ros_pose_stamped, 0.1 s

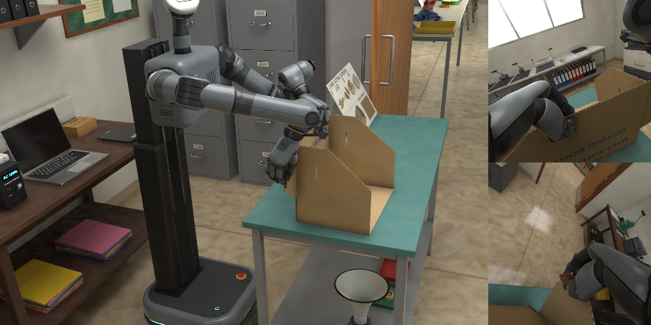R 526 -239 199, -8 24 -97, -43 -88 -18, 0, tips 19 42 119, 25 59 123, 6 57 121, -14 61 121. L 547 14 268, 12 -36 -93, -99 2 -14, 0, tips 18 -33 122, 23 -46 123, 6 -46 123, -13 -48 121. Base. Camera 1083 -1610 937, -41 81 -41, 90 43 -7
right_pose: {position: {x: 0.5265, y: -0.2392, z: 0.1988}, orientation: {x: -0.968, y: 0.214, z: 0.066, w: 0.109}}
right_gripper: {position: 0.0000}
right_thumb: {thumb_x: 0.0192, thumb_y: 0.0422, thumb_z: 0.1193}
right_index: {index_x: 0.0246, index_y: 0.0591, index_z: 0.1227}
right_middle: {middle_x: 0.0056, middle_y: 0.0568, middle_z: 0.1208}
right_ring: {ring_x: -0.0138, ring_y: 0.0606, ring_z: 0.1212}
left_pose: {position: {x: 0.5467, y: 0.0142, z: 0.2684}, orientation: {x: 0.677, y: -0.711, z: 0.174, w: 0.081}}
left_gripper: {position: 0.0000}
left_thumb: {thumb_x: 0.0176, thumb_y: -0.0329, thumb_z: 0.1218}
left_index: {index_x: 0.0234, index_y: -0.0459, index_z: 0.1231}
left_middle: {middle_x: 0.0056, middle_y: -0.0459, middle_z: 0.1233}
left_ring: {ring_x: -0.0126, ring_y: -0.0479, ring_z: 0.1214}
base: {forward: 0.0000, left: 0.0000, turn_left: 0.000}

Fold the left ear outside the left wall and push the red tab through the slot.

right_pose: {position: {x: 0.5309, y: -0.2374, z: 0.1977}, orientation: {x: -0.977, y: 0.172, z: 0.071, w: 0.106}}
right_thumb: {thumb_x: 0.0209, thumb_y: 0.0638, thumb_z: 0.1084}
right_index: {index_x: 0.0236, index_y: 0.0431, index_z: 0.1167}
right_middle: {middle_x: 0.0056, middle_y: 0.0524, middle_z: 0.1200}
right_ring: {ring_x: -0.0138, ring_y: 0.0576, ring_z: 0.1212}
left_pose: {position: {x: 0.5499, y: 0.0142, z: 0.2555}, orientation: {x: 0.679, y: -0.710, z: 0.168, w: 0.080}}
left_thumb: {thumb_x: 0.0212, thumb_y: -0.0632, thumb_z: 0.1081}
left_index: {index_x: 0.0216, index_y: -0.0278, index_z: 0.1129}
left_middle: {middle_x: 0.0056, middle_y: -0.0374, middle_z: 0.1185}
left_ring: {ring_x: -0.0129, ring_y: -0.0482, ring_z: 0.1214}
base: {forward: 0.0000, left: 0.0000, turn_left: -0.001}
